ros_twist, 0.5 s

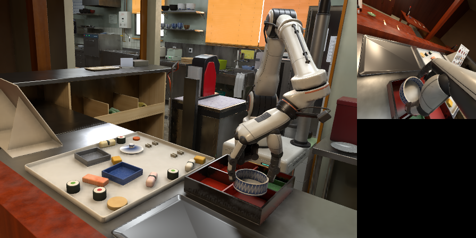R 570 214 1030, 1 -1 -100, 70 -71 2, 58, tips 22 12 177, 22 120 178, 9 64 89, -14 60 80, -31 60 72. Base. Camera 1295 524 1407, -75 -60 -28, -64 77 5

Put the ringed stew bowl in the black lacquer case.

twist: {linear: {x: -0.004, y: 0.008, z: -0.068}, angular: {x: 0.00, y: 0.00, z: 0.02}}
gripper: {position: 0.043}
thumb: {thumb_x: 0.000, thumb_y: 0.000, thumb_z: 0.000}
index: {index_x: 0.000, index_y: 0.000, index_z: 0.000}
middle: {middle_x: 0.000, middle_y: 0.000, middle_z: 0.000}
ring: {ring_x: 0.000, ring_y: 0.000, ring_z: 0.000}
little: {little_x: 0.000, little_y: 0.000, little_z: 0.000}
cmd_vel: {linear: {x: 0.000, y: 0.000}, angular: {z: 0.000}}
